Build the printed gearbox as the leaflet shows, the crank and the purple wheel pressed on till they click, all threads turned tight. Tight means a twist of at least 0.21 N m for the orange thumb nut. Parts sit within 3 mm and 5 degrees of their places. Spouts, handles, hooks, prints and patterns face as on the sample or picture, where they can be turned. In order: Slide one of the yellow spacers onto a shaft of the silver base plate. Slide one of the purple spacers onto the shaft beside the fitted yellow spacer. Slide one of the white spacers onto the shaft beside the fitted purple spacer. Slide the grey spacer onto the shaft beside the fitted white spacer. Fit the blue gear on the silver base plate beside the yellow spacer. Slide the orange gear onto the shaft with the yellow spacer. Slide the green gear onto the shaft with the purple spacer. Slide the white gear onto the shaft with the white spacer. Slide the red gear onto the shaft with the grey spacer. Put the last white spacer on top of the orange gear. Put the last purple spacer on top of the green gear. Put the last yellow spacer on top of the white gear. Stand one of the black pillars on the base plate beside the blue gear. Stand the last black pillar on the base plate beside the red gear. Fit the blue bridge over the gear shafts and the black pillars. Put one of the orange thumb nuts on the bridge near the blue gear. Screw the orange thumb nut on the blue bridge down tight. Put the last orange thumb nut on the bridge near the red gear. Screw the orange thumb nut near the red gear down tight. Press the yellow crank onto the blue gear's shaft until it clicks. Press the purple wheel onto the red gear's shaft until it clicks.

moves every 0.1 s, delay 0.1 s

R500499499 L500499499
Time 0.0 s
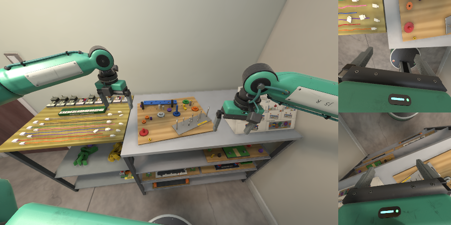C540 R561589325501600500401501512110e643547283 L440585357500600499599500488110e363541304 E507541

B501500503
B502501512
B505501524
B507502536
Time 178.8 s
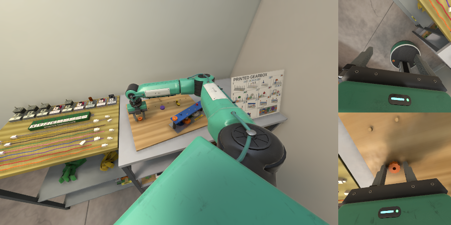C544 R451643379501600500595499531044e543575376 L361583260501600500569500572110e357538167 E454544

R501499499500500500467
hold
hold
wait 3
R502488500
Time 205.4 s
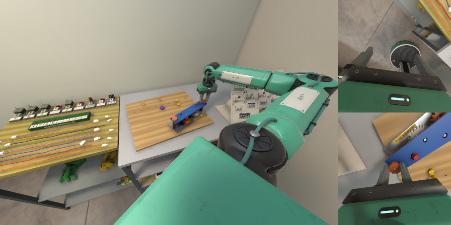C544 R558621401501600499400501491028e622556334 L361583260501600500569500572110e357538167 E454544

R500499499500557500500e499502502
R500499499500557500500
R500499499500557500500
R500499499500558500500
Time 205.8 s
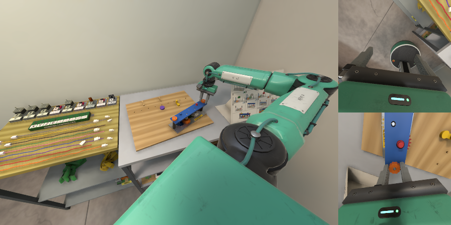C544 R558621401501600500427501568028e622556334 L361583260501600500569500572110e357538167 E454544

R500499499500557500500e499502502
R500499499500557500500
R500499499500557500500
R500499498500557500500
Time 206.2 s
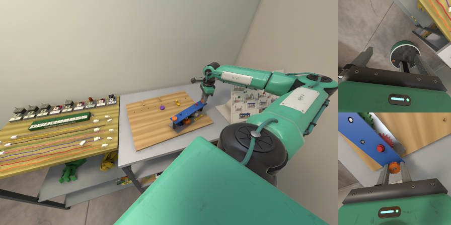C544 R558621401501600500502500600028e622556334 L361583260501600500569500572110e357538167 E454544

R500499498500557500500e499503502
R500499498500557500500
R500499498500557500500
R500499498500558500500
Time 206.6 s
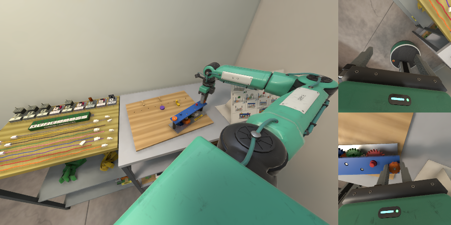C544 R558621401501600500575499566028e622556334 L361583260501600500569500572110e357538167 E454544

R500499498500557500500
R500499498500557500500e499502502
R500499498500557500500
R500499498500557500500
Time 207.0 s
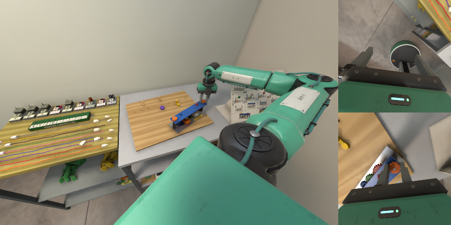C544 R558621401501600500599499488028e622556334 L361583260501600500569500572110e357538167 E454544

R500499498500557500500
R500499498500558500500e499503502
R500499498500558500500
R500499498500557500500
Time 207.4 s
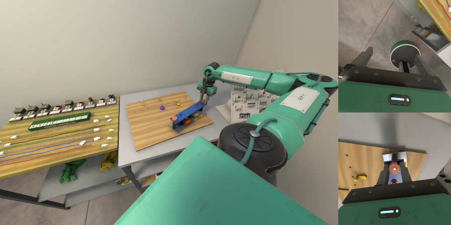C544 R558621401501600500549499413028e622556334 L361583260501600500569500572110e357538167 E454544

R500499498500557500500
R500499498500557500500e499502502
R500499498500557500500
R500499499500545500500
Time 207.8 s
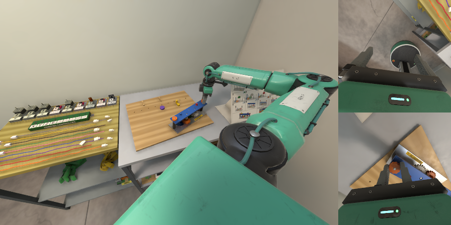C544 R558621401501600500478500402028e622556334 L361583260501600500569500572110e357538167 E454544

R500499499500523500500
hold
hold
R500499499500500500510
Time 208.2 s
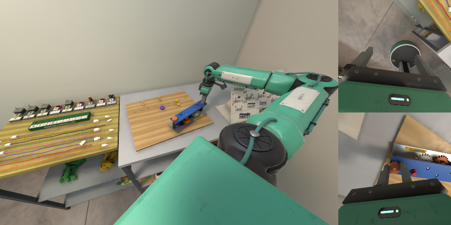C544 R558621401501600500450500414028e622555334 L361583260501600500569500572110e357538167 E454544

hold
hold
hold
R500498498500496500500
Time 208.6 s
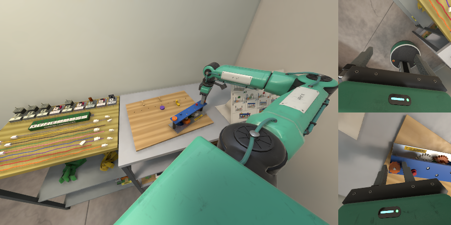C544 R558621401501600499450500414038e622555334 L361583260501600500569500572110e357538167 E454544

R500498498500476500500
R500499499500455500500
R500499499500445500500e500503501
R500499499500443500500
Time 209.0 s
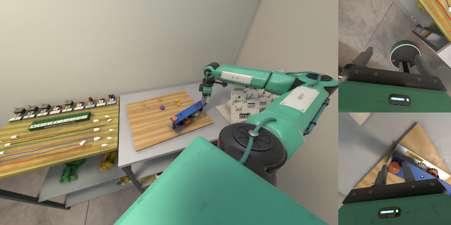C544 R558621401501600499491499400038e622555334 L361583260501600500569500572110e357538167 E454544

R500498499501443500500
R500499498500443500500
R500499498500443500500e500503501
R500499499500443500500
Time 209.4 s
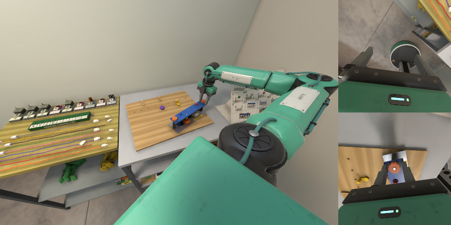C544 R558621400501600500568499426038e622555334 L361583260501600500569500572110e357538167 E454544

R500498499500443500500
R500499499500443500500
R500499499500443501500
R501499499500443500500e500503501
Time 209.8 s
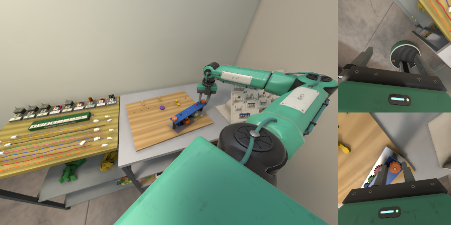C544 R558621401501600500600499501038e622556334 L361583260501600500569500572110e357538167 E454544

R501498499500443500500
R500499499500443500500
R500499498500443500500
R500498498500442500500
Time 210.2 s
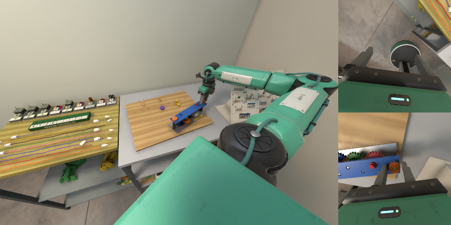C544 R558622401501600500567500574038e622556334 L361583260501600500569500572110e357538167 E454544

R500499498500443500500e500503501
R500499499500443501500
R500499499500443501500
R500499499500443500500
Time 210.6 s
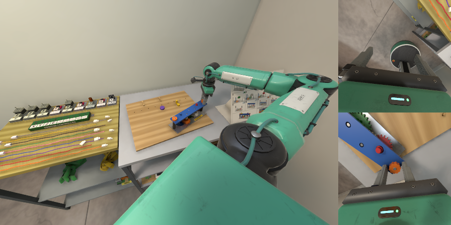C544 R558621401500600500489501599038e622556334 L361583260501600500569500572110e357539167 E454544

R500499499500443500500e499502502
R500499499500443500500
R500498499500443500500
R500498499500442500500
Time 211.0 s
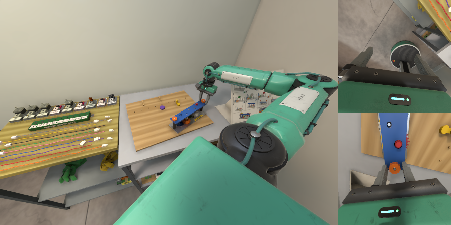C544 R558621401501600499419501559038e622556334 L361583260501600500569500572110e357538167 E454544

R501499498500443500500e499503502
R501499499501443500500
R500499499501443500500
R500499498500446500500
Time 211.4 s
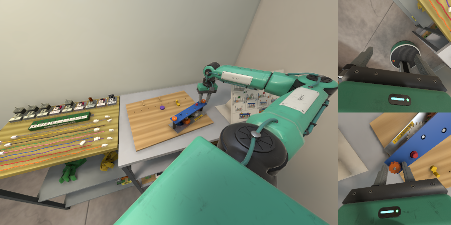C544 R558621401501600500402501479038e622556334 L361583260501600500569500572110e357538167 E454544

R500499498500466500500
R500499499500487500500
hold
R500499499500500500462
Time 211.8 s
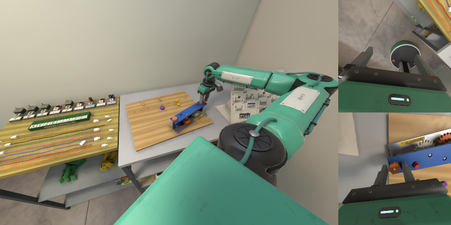C544 R558621401501600500419500441038e622555334 L361583260501600500569500572110e357538167 E454544

hold
hold
hold
R500498499500504500500
R500499499500522500500
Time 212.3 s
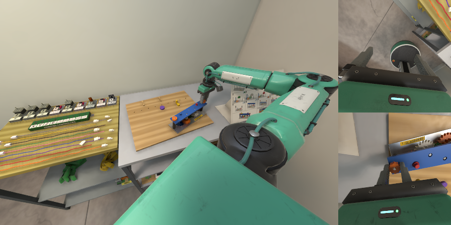C544 R558621401501600500419500441028e622555334 L361583260501600500569500572110e357538167 E454544

R500499499500541500500e500503501
R500499499500551500500
R500499499500552500500
R500499499500552500500
